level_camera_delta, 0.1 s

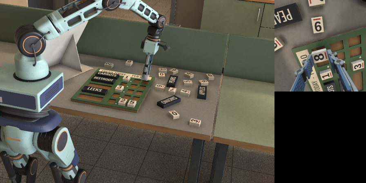R 89 785 1776, -12 99 -5, -25 -8 -96, 43. Base. Camera 850, 3 45 89, 100 -6 0

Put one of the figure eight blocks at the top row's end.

R500502500501500500491 B500500500
